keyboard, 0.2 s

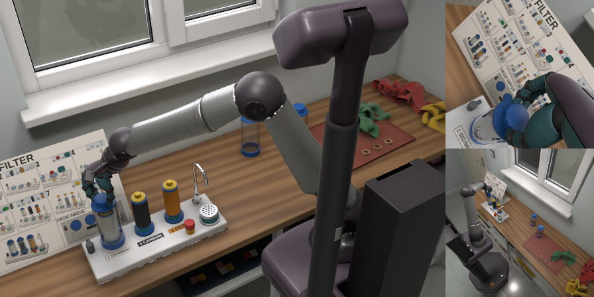R -354 863 927, 0 100 -2, -85 1 52, 34, tips 15 20 124, 24 69 125, 7 70 125, -10 41 58, -21 41 52. Base. Camera 1868, -2 61 79, 100 4 0

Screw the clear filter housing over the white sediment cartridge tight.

> w1 e22 x15 ring -1 1 -1
